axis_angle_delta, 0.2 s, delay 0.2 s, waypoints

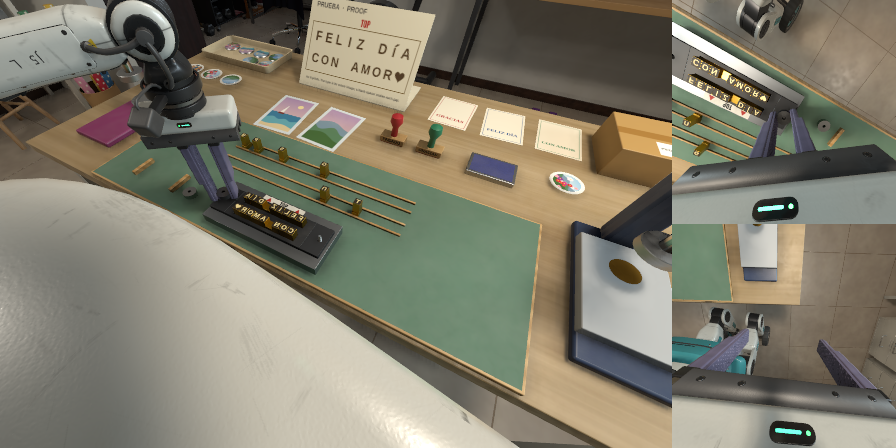R 270 -336 1039, 0 0 -100, 0 -100 0, 128. L 299 414 813, 0 0 -100, -70 71 0, 24. Base. Head 35 53. Camera 131 43 1178, 49 35 -80, 58 -82 0

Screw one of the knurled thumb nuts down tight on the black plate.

right position: 0.0 0.0 0.0
left position: -0.1 0.0 0.1; rotation: 0.00 0.00 -1.00 50.8; gripper: 0.0
base: 0.0 0.0 0.0
